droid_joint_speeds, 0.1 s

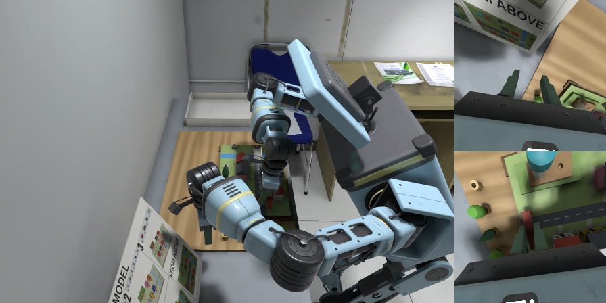R joints 137 13 -95 117 -90 84 -76, 402 7 85, 21 0 -98, 0 -100 0, 15. L joints 135 35 -94 88 100 -93 63, 567 192 122, 0 0 -100, 18 -98 0, 43. Torso joints 333. Base. Camera 481 906 952, 3 -80 -60, -100 -3 -1

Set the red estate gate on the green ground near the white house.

[-0.03, 0.00, -0.03, 0.00, -0.04, -0.02, 0.00, 0.95, 0.00, 0.00, 0.00, 0.00, 0.00, 0.00, 0.00, 0.60, 0.000, 0.000, 0.000, 0.00]
